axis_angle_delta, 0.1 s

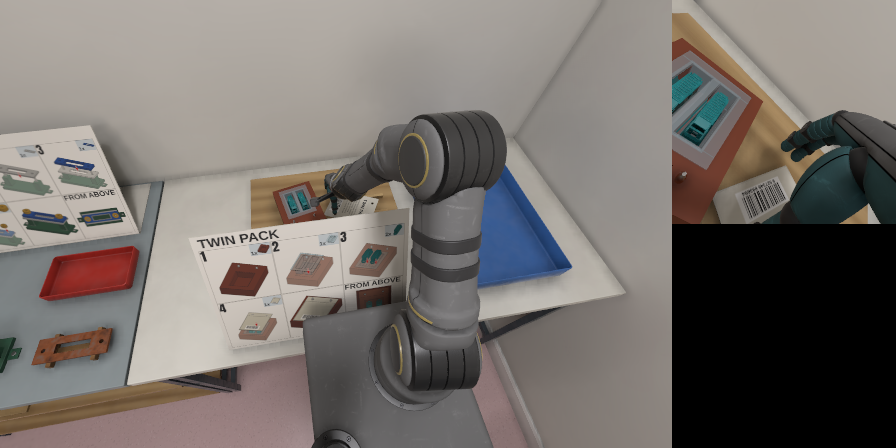R 508 74 77, 1 6 -100, 100 3 2, 76, tips 12 -5 104, 18 84 105, 4 84 105. Base. Head -10 57. Camera 8 147 731, 53 -9 -84, -17 -99 0

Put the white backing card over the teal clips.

position: 0.0 -0.3 -1.8; rotation: -0.13 -0.03 0.99 14.0; gripper: 7.6; thumb: 0.0 0.0 0.0; index: 0.0 0.0 0.0; middle: 0.0 0.0 0.0
base: 0.0 0.0 0.0
head: 0.1 -0.1
